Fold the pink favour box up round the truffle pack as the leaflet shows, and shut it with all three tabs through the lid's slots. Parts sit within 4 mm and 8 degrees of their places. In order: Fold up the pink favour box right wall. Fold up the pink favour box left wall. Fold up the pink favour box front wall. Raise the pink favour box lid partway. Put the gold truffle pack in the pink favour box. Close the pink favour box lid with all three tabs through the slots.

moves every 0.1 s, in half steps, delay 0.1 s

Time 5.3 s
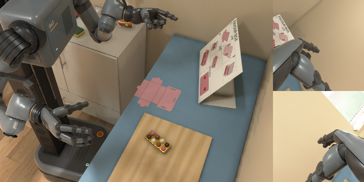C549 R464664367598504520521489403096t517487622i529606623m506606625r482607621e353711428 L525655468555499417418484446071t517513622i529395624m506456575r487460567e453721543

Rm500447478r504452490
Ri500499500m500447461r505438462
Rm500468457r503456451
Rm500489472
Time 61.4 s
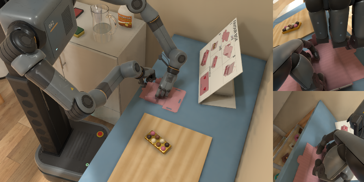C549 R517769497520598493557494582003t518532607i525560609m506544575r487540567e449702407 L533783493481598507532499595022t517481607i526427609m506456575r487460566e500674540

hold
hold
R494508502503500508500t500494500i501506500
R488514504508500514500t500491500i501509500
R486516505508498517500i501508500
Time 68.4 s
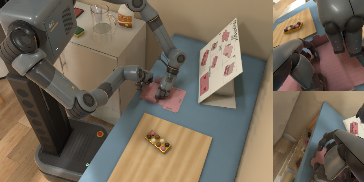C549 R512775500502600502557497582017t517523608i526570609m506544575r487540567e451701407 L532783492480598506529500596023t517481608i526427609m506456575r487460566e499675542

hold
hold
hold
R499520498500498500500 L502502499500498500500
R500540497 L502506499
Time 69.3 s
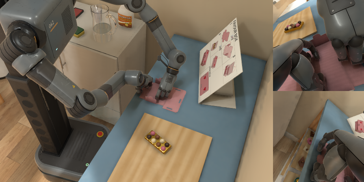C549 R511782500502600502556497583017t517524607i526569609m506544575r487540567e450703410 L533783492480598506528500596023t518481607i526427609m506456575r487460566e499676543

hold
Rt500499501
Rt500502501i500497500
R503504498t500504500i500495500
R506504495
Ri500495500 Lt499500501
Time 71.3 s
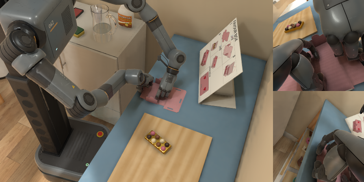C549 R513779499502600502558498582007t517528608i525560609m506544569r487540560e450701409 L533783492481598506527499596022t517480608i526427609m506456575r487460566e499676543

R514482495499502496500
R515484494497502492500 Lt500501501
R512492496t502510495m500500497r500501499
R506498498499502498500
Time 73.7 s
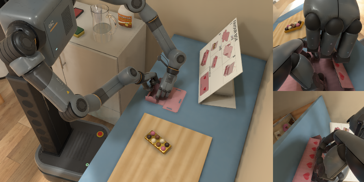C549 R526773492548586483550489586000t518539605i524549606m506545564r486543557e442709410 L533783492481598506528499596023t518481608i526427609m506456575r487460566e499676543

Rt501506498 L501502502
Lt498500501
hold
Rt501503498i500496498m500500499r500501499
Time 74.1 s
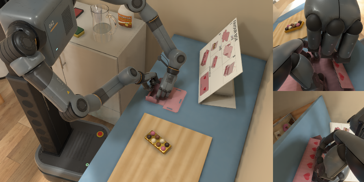C549 R526773492548586483550489586000t517540606i524549607m506545563r486543556e442709410 L533783492481598506528499596023t517481608i526427609m506456575r487460566e499676543

Rt500498500i500501500m500501498r500501498 L497508502t499501500
R502500499t500498501i500501501m500500501r500500501 L497510502498500501500
Rm500499503r500499503 L496510501t499501500
Rm500499505r500498504
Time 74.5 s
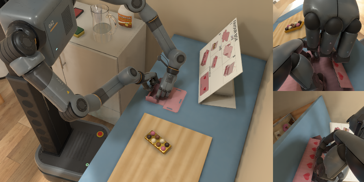C549 R526773492548586483550489586000t517538606i524551608m506545564r486543557e442709410 L533783492481598506527500596023t517481607i526427609m506456575r487460566e498677543

Rm500499504r500499504 L503500500500500500500
hold
Rm500500502r500500502 L500502500
Rt500501500m500500501 Lt500500501
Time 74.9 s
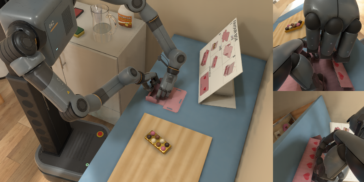C549 R526773492547586483550489586000t517538607i524551608m506544568r487542560e442709410 L534783492481598506527499596023t517481607i526427609m506456575r487460566e499676543

hold
Rt501503499i500497498m500500501 Lt501500501
R503504500499502498500t501507497i499493496m500500499r500500499
R510514497497508492500t501507497m500500497r500500497 L500506500
R515524496494510489500t501502500i500498500 L498508501
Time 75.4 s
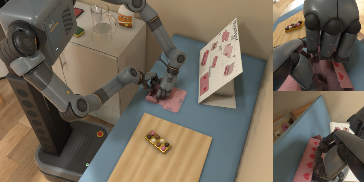C549 R527774492548586482551489585000t517539606i524549607m506544568r487542561e440711412 L534783492481598506527499596023t517481608i526427609m506456575r487460566e499676543

R510530497t501499501i500500501m500500497r500501498 Lt501500501
R508528497t501500500m500501500r500500501 Lt501500501
R508522497t501502499i500499499m500500502 Lt501500501
R504512499t501506498i500495497
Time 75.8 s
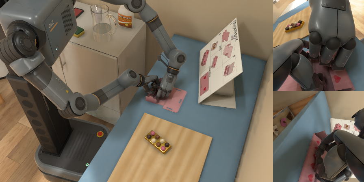C549 R529779491551583478554489583000t517538607i524550608m506544565r487542558e439713416 L534783492481598506527499596022t517480607i526427609m506456575r487460566e499677543

Rt502509496i500493496m500499500r500500499
R500500497m500500498
R497488500501500502500m500500497r500501498
R494474502503500508500t502508497m500501498r500501498
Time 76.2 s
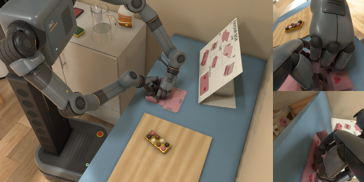C549 R529780491551583478554489583000t517540606i524549608m506544566r487542559e439713417 L534783492481598506527499596022t517480607i526427609m506456575r487460566e498677543

R488466507506500515500t502506497i500495496m500501498r500501498
R479468509511500524500t502504499i500497498m500501497r500501498
R471474515515500529500t502507497i499494496m500500499r500500499
R466478515514500532500t502508497i499493496
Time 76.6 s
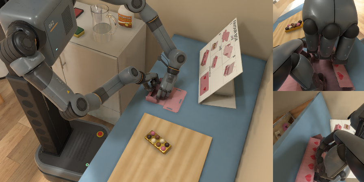C549 R525773493539591484555490583000t517540607i524549608m506545563r486543556e443708410 L534783492481598506527499596022t518480607i526427609m506456575r487460566e499677543

R468480514513500530500t502508496
R475484514511500524500 Lt500500502
R488492507
Rt502506497i499494496
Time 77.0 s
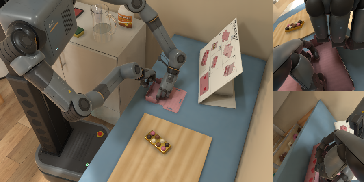C549 R518770496522597493557493582000t516541607i524549608m506545563r486543556e446705407 L534783492481598506527499596022t518480607i526427609m506456575r487460566e499677543

Rt501501499i500499499m500501498r500501498
Rt501499500i500501500m500500501r500500501
Rm500499503r500499503
Rt501499500i500502500m500499504 L497500500t499502501i500499500e498506507
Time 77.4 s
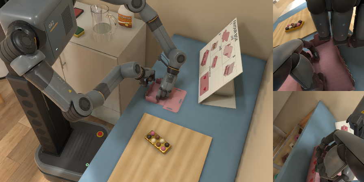C549 R517769497521598493557494582000t516540607i524550608m506545562r486543555e446705407 L534783492481598506527499596022t518480608i526427609m506456575r487460566e499676543

Rt500491503i501511502m500499505r500499505 L497482500e500492520
R504498499499500498500t500480501i502523501m500500506r500499505 L508470497500494500500e503480523
R511496494496500495500t500478501i502525500m500500506r500499505 L533468487499478496500e504480515
R516494491494498492500t501484499m500500506r500499505 L548476481500468493500t500500499
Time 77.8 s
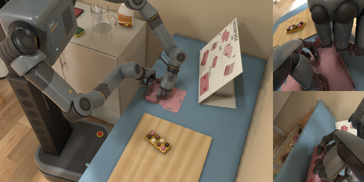C549 R518769496521597492557494582012t516526609i526566610m506544570r487541562e446705407 L535779491482598506523499597024t517482609i526426609m506456575r487460566e499673547

R517492489494498492500i501507499r500499504 L551482481498464491500
R517494489494498492500 L545486486498464491500
R518494491493498490500t500500499i500499500m500500501 L539490488498464491500
R517496492493498490500 L531492491496464491500
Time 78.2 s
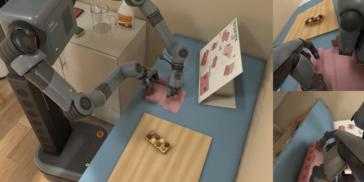C549 R522767494528595488555495583029t517515608i527578609m506544574r487540566e447704407 L546775487487599501496499600024t517482608i526426609m506456575r487460566e499671549

R517500492494498489500e504498502 L528496494496464491500
R516508491494500489500e501502504 L525498496497464492500
R514514492494500489500 L522500496497464492500
R511518494496500491500 L520502497498464494500
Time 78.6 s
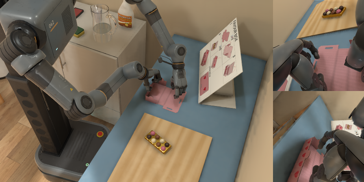C549 R526768492535592484554494584028t517516607i527577609m506544575r487540566e447704408 L552774485494600495469503595024t517482608i526426609m506456575r487460566e498671554

R508520497496500491500 L516504498500464497500
R506520498497500492500 L514502499502462499500
R506522498497500492500 L514502499504462499500
R506522495497500492500 L513504500506464501500
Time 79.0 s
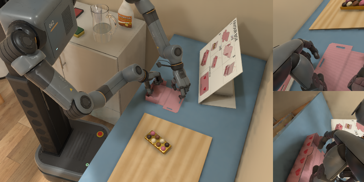C549 R529772491541589481554494584028t517516607i527577609m506544575r487540566e445707411 L556775485497600495443503582024t517482608i526426609m506456575r487460566e498671556

R505522496498500494500 L510504500504466502500
R503520498498500494500 L508506504504464502500
R504516499 L510506503507464502500
R503514500 L510506503508464504500
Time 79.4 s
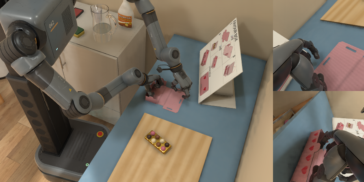C549 R530777490544587479554493584028t517516607i527577609m506544575r487540566e443709413 L559776486497600497425500566024t517482608i526426609m506456575r487460566e498670554

R502514499 L508506501506464505500
R499512498 L508510504507464502500
R500510500 L508516504507466502500
R500510500 L505524504505474504500
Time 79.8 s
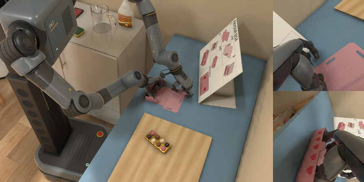C549 R530780490545587479553493584028t517516607i527577609m506544575r487540566e443710415 L561778486494600500410495542024t517482608i526426609m506456575r487460566e501667548

R500510500499500498500 L503528500503488500500
R499510498 L500526500502496499500
R499510498i500501501 L500514500
Rt500499500
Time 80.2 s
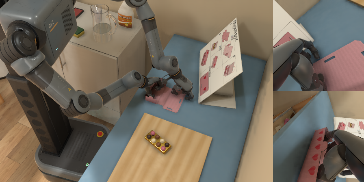C549 R530781490546586479553492584027t517516607i527576608m506544575r487540566e442711417 L562783487493600502405493530024t517482608i526427608m506456575r487460566e500672544

hold
Ri500502502
Rt500499501 L497504502i500498501
L492506506501504502500
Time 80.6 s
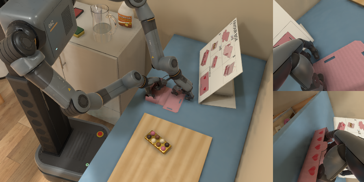C549 R530781490546586479553492584027t517516608i527576608m506544575r487540566e442711417 L561783487494600502405493530024t517482608i526426608m506456575r487460566e500672545

Ri500503502 L488506507
L484508509
L486508508i500500501
Ri500504502
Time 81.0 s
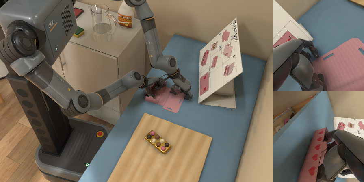C549 R530781490546586479553492584027t517516608i527576608m506544575r487540566e442711417 L559783488494600502405493532025t517482608i527424609m506456575r487460566e500672546

Rt501499500 L495508504i500502501
L495506504i500503501
L495502504
L495496504i500504501
L495490504i499505500
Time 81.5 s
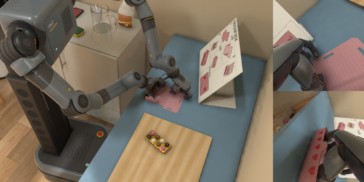C549 R530781490546586479553492584028t517516608i527576608m506544575r487540566e442711416 L559783488494600502405493532026t517482608i527422610m506456575r487460566e500671548

Rt501499501i501505503 L495482504i499507499
R500510497498500501500 L492474503i499507498
Rt501498501 L489468506498502501500i499508497
L485464506i499509497
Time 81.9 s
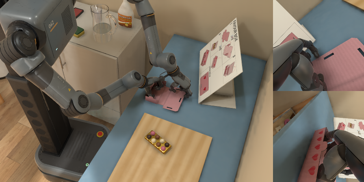C549 R530781490546587480553492584028t517516608i527576609m506544575r487540566e442710416 L558777489494600502405493531026t517482608i527422611m506456575r487460566e500666551

L482464506i499509497
Rt500499500 L479462509i499509497
Ri500505502 L474464512
L470464513e498462524
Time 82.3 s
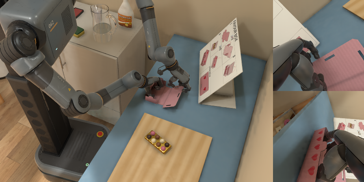C549 R530781491546587480553492585028t518515608i527577609m506544575r487540566e442710416 L555768490494600502405493532023t517482608i526429608m506456575r487460566e500658557

L468468514
L471470515i500498501
L471476515i500495502
R500512497 L471484515i500495502
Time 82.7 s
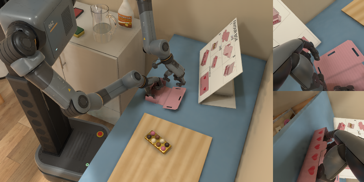C549 R530781490546587480553492584029t517515608i527577609m506544575r487540566e442711416 L548761493493600502405493532022t517482608i526431608m506456575r487460566e498652563

L474490515
L495502504i500498500
L535524483
L565540470e524530439
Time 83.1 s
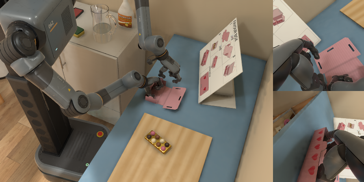C549 R530781490546587480553492584029t517515608i527577609m506544575r487540566e442711416 L544760495493600502405493532024t517482608i526427609m506456575r487460566e497651566

L576546465
L561536471
L530518487
L509504498
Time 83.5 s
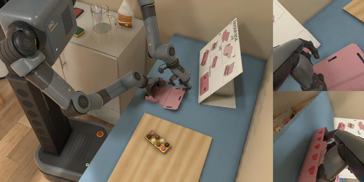C549 R530781490546587480553492584029t517515608i527577609m506544575r487540566e442711416 L558769488492600502406492532024t517482608i526426609m506456575r487460566e501659552

Rt500499500
Rt500500501
Rt499500500
Rt499500500
